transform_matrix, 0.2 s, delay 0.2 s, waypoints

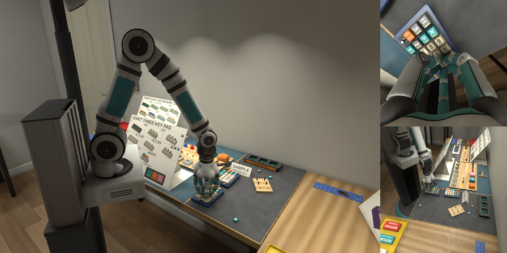R 419 -38 51, 0 0 -100, -81 -59 0, 14, tips 0 -15 146, 13 -4 146, 9 13 146, -9 12 147, -14 -4 146. Base. Camera 135 -813 644, 26 90 -34, 96 -28 -2
matrix: 0.593 -0.805 -0.002 0.419 -0.805 -0.593 0.001 -0.038 -0.002 0.001 -1.000 0.051; gripper: 0.014; thumb: 0.000 -0.015 0.146; index: 0.013 -0.004 0.146; middle: 0.009 0.013 0.146; ring: -0.009 0.012 0.147; little: -0.014 -0.004 0.146
base: 0.000 0.000 0.000

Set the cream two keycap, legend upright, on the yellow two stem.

matrix: 0.602 -0.799 0.002 0.418 -0.799 -0.602 0.001 -0.037 0.000 -0.002 -1.000 0.042; gripper: 0.012; thumb: 0.000 -0.014 0.146; middle: 0.009 0.012 0.146; ring: -0.008 0.011 0.146; little: -0.013 -0.004 0.146
base: 0.000 0.000 0.001
